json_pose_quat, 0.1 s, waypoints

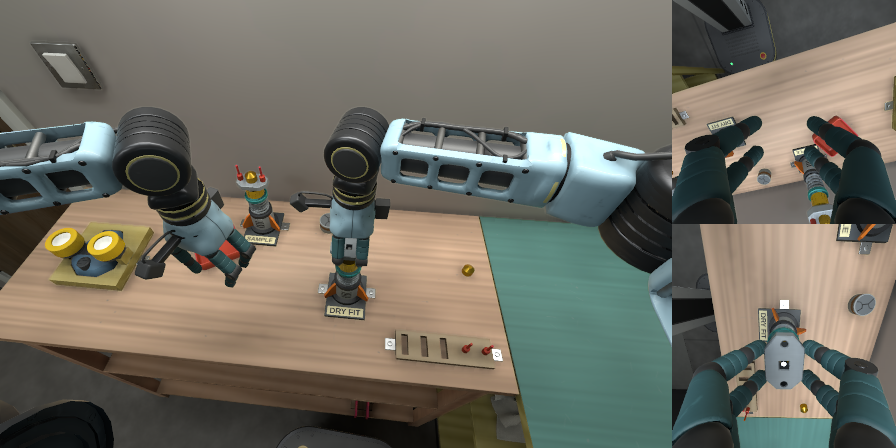R 429 37 1024, 0 1 -100, 100 10 0, 36, tips 19 -25 130, 19 27 131, -19 26 131, -19 -26 131. L 346 232 1056, 0 0 -100, 23 97 0, 46, tips 19 31 131, 19 -31 131, -19 -31 131, -19 31 131. Base. Camera 128 13 1482, 60 9 -79, 15 -99 0
{"right": {"position": [0.429, 0.037, 1.024], "rotation": [0.003, -0.671, -0.741, -0.005], "gripper": 0.036, "thumb": [0.019, -0.025, 0.130], "index": [0.019, 0.027, 0.131], "middle": [-0.019, 0.026, 0.131], "ring": [-0.019, -0.026, 0.131]}, "left": {"position": [0.346, 0.232, 1.056], "rotation": [0.000, 0.117, 0.993, -0.001], "gripper": 0.046, "thumb": [0.019, 0.031, 0.131], "index": [0.019, -0.031, 0.131], "middle": [-0.019, -0.031, 0.131], "ring": [-0.019, 0.031, 0.131]}, "base": [0.000, 0.000, 0.000]}

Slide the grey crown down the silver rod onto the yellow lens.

{"right": {"position": [0.429, 0.037, 1.018], "rotation": [0.005, -0.673, -0.740, -0.003], "gripper": 0.021, "thumb": [0.019, -0.016, 0.128], "index": [0.019, 0.012, 0.126], "middle": [-0.019, 0.011, 0.126], "ring": [-0.019, -0.011, 0.126]}, "left": {"position": [0.346, 0.231, 1.056], "gripper": 0.045, "index": [0.019, -0.032, 0.130]}}
